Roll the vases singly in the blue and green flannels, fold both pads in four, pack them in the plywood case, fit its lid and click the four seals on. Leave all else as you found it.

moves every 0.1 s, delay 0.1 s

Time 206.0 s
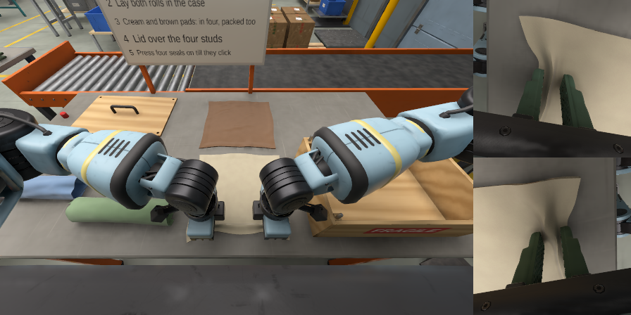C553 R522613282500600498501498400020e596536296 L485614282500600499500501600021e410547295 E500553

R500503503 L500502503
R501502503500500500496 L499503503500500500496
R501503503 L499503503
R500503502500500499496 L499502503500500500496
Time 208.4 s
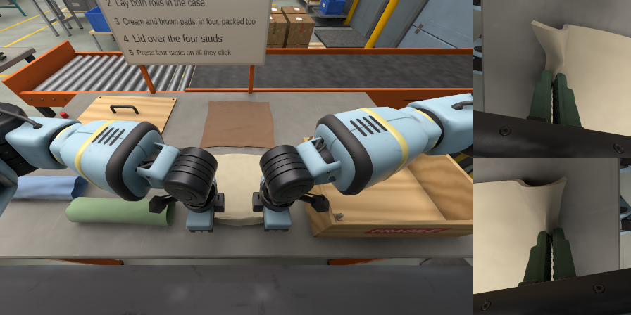C553 R522608285500600498500498400004e596533296 L485609285500600499500501600005e409544295 E500553

R500486508 L501487509
R500486510 L500486510499500500500
R500487512 L500487511
R500487514498500500500 L500488514499500500500
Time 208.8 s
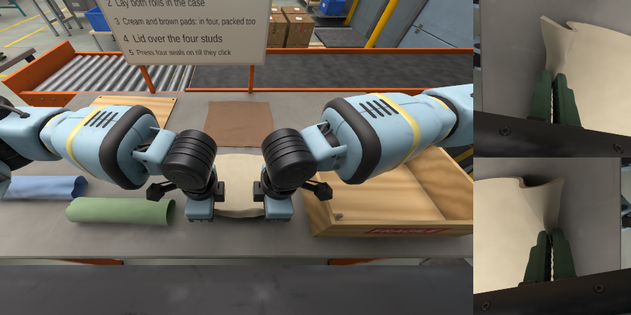C553 R522602289500600498500498400004e597529295 L485602288500600498500502600005e408540295 E500553

R500488515497500500500 L500488516498499500500
R500490517496500501500e500495499 L500489517496500500500
R501490519495500501500 L500490519495500500500
R501492520494500500500 L500492520494500500500e503495501
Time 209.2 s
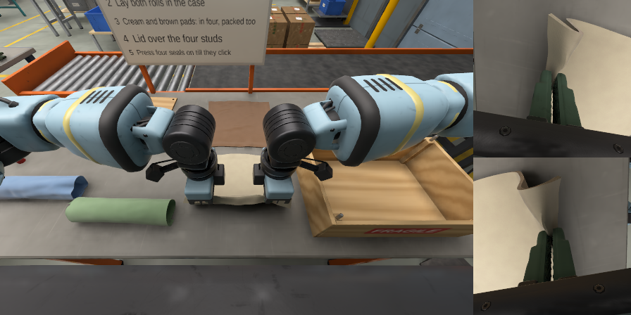C553 R522596296500600494501494400004e598527294 L485597295500600495500505600005e408538295 E500553

R500493521493500500500 L501493521493500500500
R500495522492500500500 L500495522492500500500
R501498522491500500500 L500498522491500500500
R501499523491500500500 L500499523490500501500
